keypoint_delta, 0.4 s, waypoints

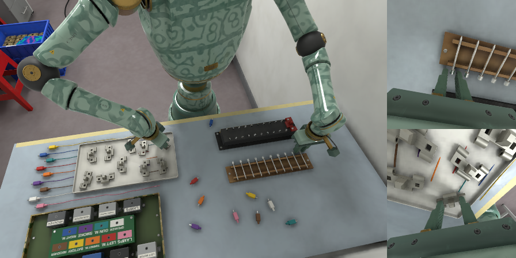R -132 742 410, 16 97 20, -76 -1 65, 34. L 412 745 378, 0 100 0, -98 0 -18, 17. Base. Camera 769, 0 84 54, 100 0 0

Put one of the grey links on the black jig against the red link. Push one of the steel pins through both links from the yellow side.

R500502500474499522526500478 L499502501518500502485500496 B500500500
